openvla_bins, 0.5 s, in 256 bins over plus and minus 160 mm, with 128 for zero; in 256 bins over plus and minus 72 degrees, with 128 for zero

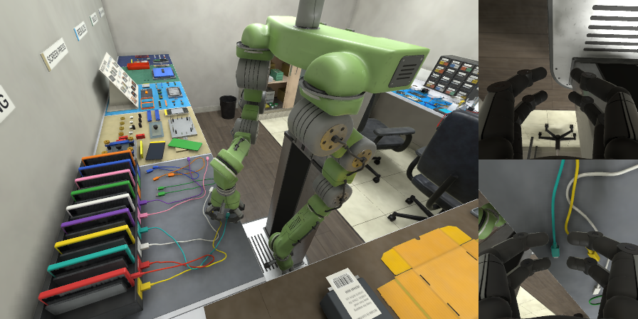R -50 204 766, -6 75 66, -99 -13 6, 20, tips 19 -18 131, 18 18 130, -18 18 131, -18 -18 131. L 216 513 1024, 21 70 68, -35 -60 72, 30, tips 18 23 147, 18 -23 147, -18 -23 147, -18 23 147. Base. Camera 1495, 4 -78 -63

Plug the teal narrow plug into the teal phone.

130 146 144 126 122 130 41 128 128 128 128 128 128 128 128 128 128 128 128 128 128 128 128 128 128 61 128 128 128 128 128 128 128 128 128 128 128 128 128 128 128
